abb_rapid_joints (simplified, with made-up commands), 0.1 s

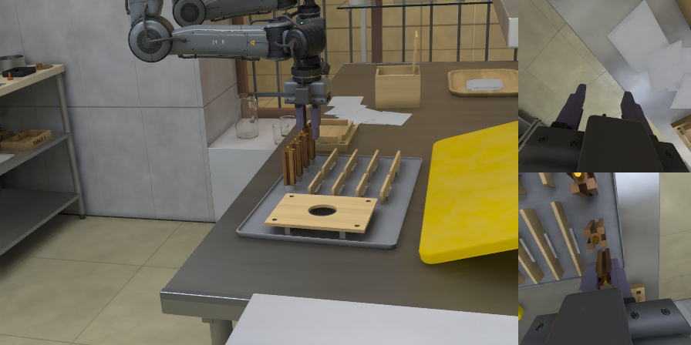R joints -6 1 1 97 44 -93 65, 374 -313 81, -1 1 -100, -94 35 1, 21. L joints 1 -1 8 100 -6 -101 20, 436 289 142, 0 0 -100, 38 -92 0, 56. Torso joints 658. Base. Camera 264 -1773 523, -1 94 -34, 100 -2 -7
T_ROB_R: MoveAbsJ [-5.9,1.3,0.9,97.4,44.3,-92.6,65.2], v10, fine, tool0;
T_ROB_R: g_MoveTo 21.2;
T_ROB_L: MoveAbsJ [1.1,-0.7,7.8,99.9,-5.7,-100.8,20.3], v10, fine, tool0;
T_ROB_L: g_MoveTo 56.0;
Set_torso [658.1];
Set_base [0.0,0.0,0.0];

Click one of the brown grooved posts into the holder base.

T_ROB_R: MoveAbsJ [-6.2,4.7,-3.0,100.8,45.7,-96.7,68.2], v200, fine, tool0;
T_ROB_R: g_MoveTo 0.3;
Set_base [0.0,-0.1,0.0];
